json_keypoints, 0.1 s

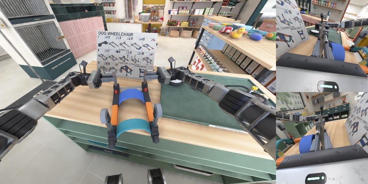R 564 -110 102, 2 100 0, 100 -2 -1, 15. L 567 72 103, -2 -100 -1, -100 2 0, 15. Base. Head -7 43. Camera 122 -10 404, 72 -9 -69, -12 -99 0
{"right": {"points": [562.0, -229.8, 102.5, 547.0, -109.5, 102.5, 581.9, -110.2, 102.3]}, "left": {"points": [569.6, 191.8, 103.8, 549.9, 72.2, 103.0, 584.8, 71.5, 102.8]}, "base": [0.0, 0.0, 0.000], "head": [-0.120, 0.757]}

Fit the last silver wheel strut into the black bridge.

{"right": {"points": [562.0, -229.8, 98.5, 554.3, -109.6, 98.4, 574.6, -110.0, 98.3]}, "left": {"points": [569.6, 191.8, 99.8, 557.4, 72.0, 98.9, 577.4, 71.7, 98.8]}}
